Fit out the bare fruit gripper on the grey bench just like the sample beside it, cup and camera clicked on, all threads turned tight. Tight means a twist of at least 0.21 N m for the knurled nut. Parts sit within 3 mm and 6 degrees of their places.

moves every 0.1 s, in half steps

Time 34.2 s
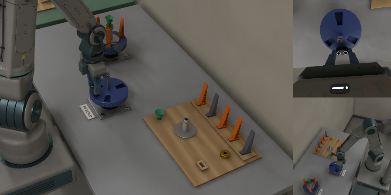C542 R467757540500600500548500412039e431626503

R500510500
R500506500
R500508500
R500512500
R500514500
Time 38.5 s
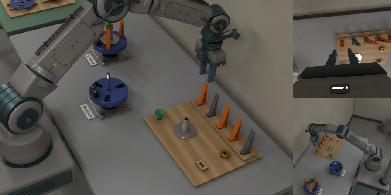C542 R562748549500600500549500413036e482662523

R504520503
R500508500500500500500
R498502502
hold
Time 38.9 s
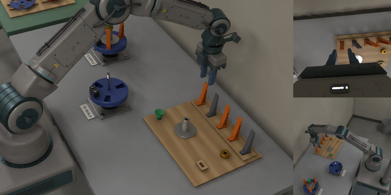C542 R563750549500600500549500413036e483664523

hold
hold
R498512500
R498528500e500510510
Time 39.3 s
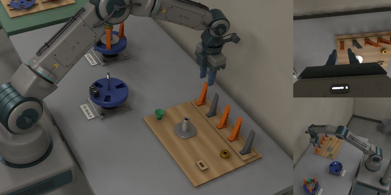C542 R562752549500600500549500413036e483664523

R498546500
R498556500
R498550498
R500538498
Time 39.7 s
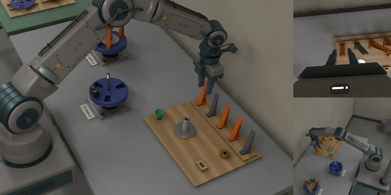C542 R562762549500600500549500413036e485667525

R500522500
R500512500
hold
hold
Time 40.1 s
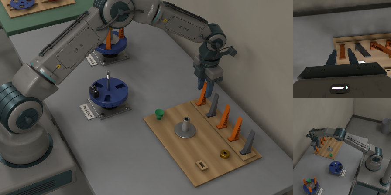C542 R562764549500600500549500413036e485669526

R500500500500500500464
hold
hold
hold
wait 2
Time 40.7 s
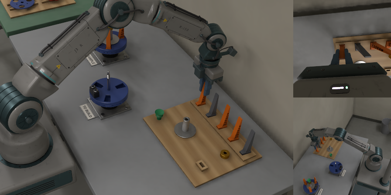C542 R562764549500600500549500413016e485669526

R500486500
R498470500
R484448501
R463434503
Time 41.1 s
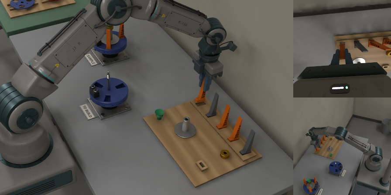C542 R560757549500600500549500413016e483666525

R427428506
R399430507
R380438507
R374448508e399422484
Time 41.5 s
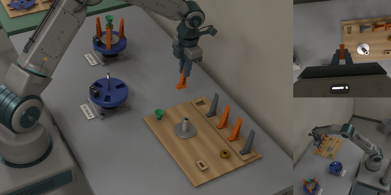C542 R540744550501600500549500413016e468649522

R370460509e400432480
R367468511
R366474508
R368480509
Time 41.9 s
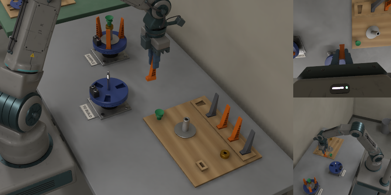C542 R513737552501600500549500413016e448636516

R372492509
R382506509500502502500
R413526505
R446540504
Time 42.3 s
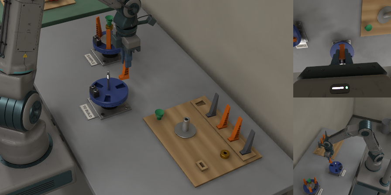C542 R492740553500600500548500412016e436629509

R477540502
R494530501
hold
R500504500
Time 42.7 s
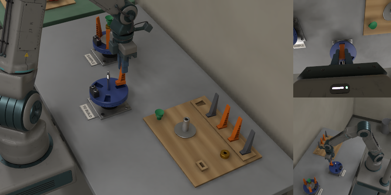C542 R490745553500600500548500412016e437630511

hold
hold
hold
R500506500
R500512498500498500500
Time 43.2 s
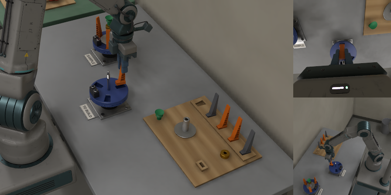C542 R490745553500600500548500412016e437630511

R500514498
R500514500
R500514500
R500514500
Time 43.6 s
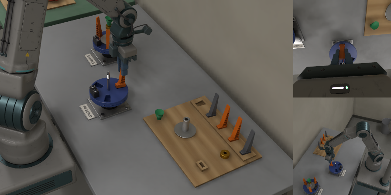C542 R490748553500600500549500413016e438631513

R500514500
R500514500
R500512500
R500510500
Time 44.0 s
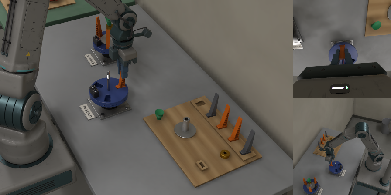C542 R490751553500600500549500413016e438632515

hold
hold
R500502500500500500514
hold
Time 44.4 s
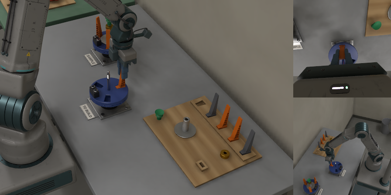C542 R490751553500600500549500413027e439632515

hold
hold
R500498500
R500488500
R500474500
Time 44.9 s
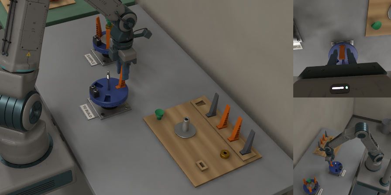C542 R490751553500600500549500413030e438632514

R500450500
R505430497
R525412489
R551410479500500500506e494486468
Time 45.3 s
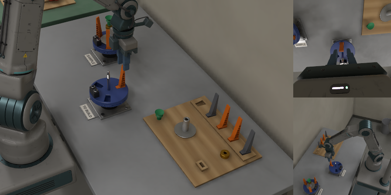C542 R492738553500600500549500413030e436629507

R580428469
R599454464
R612478459
R617492456
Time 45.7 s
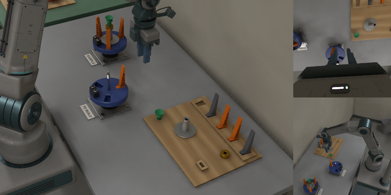C542 R510727546500600500549500413030e441630507

R617502456
R615510455
R615516455
R614520457
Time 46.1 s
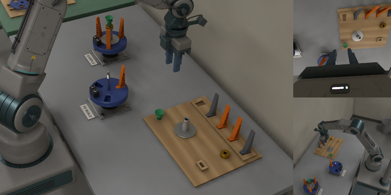C542 R534728537499600500549500413036e456637513

R614524457
R612530457
R610534456
R608540458
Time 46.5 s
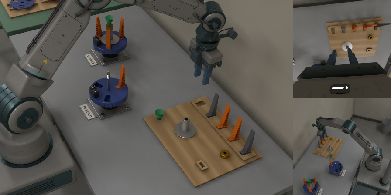C542 R557734529499600500549500413036e475649514

R601546463
R590550467
R568550475
R544550484e539550499
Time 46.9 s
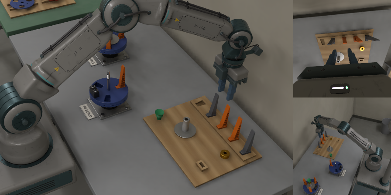C542 R575744522499600500549501413036e491664511

R520540494
R506526499
R500512500
hold
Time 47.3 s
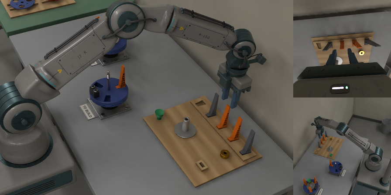C542 R578750521500600500549500413036e494668512

hold
hold
hold
R500514502
R500528502
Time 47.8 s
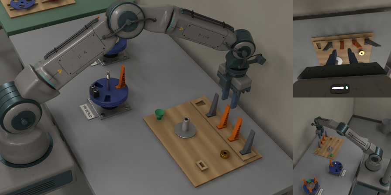C542 R578751521500600500549500413036e494668512

R500546502
R500554500
R500552500
R500538500
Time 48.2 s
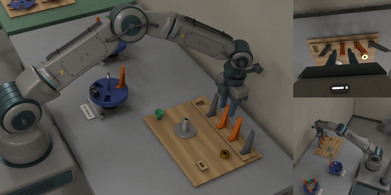C542 R578761521500600500549500413036e496672513

R498522500
R500512500
hold
hold
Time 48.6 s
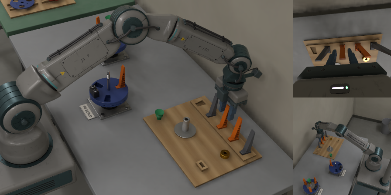C542 R578764521500600500549500413036e496673513

hold
R498498500500500500464
hold
hold
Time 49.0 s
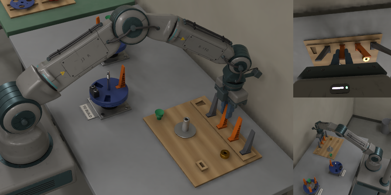C542 R578764521500600500549500413015e496673513

hold
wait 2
R500488500
R498474502
R483454503500510500500
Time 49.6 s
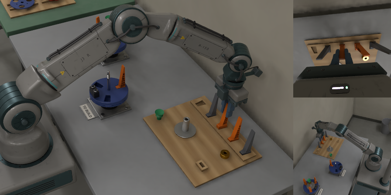C542 R578762521500600500549500413016e496672513

R464442505500524500500
R437436508500542500500
R416440510500554500500
R404450512500562502500e415430530
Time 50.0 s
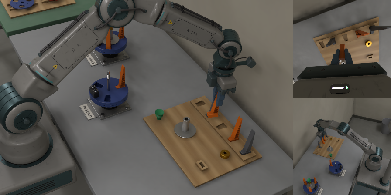C542 R567750523501600501525500403016e484659516

R402458513500564502500e413438528
R402466513498564502500
R402468513500564502500
R402472513500564502500
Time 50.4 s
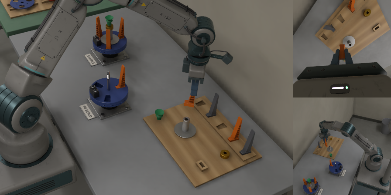C542 R546742525500600500480500402016e467646520

R402474513500566500500
R400478513500564500500
R400480513500564502500
R400482513500564502500e414468493
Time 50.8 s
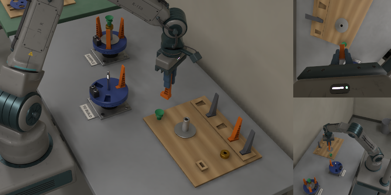C542 R526737528501600500439501421016e449637519

R399486515500564502500
R395488514500564502500
R395490514500564502500
R393494514500564500500
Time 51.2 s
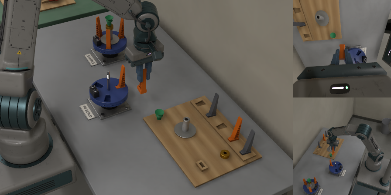C542 R505735530500600500410500455016e431631514

R391500515498564500500e417480467
R391512513500560502500e421488476
R399524515500550502500e429498486
R427538510500532502500e457504502
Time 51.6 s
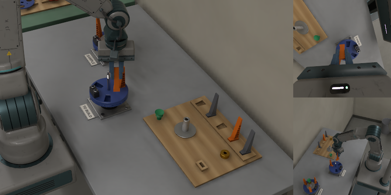C542 R484737533500600500400500495016e415628509

R458546506e484508517
R485540503500504500500e504508521
R496528501
R498512500
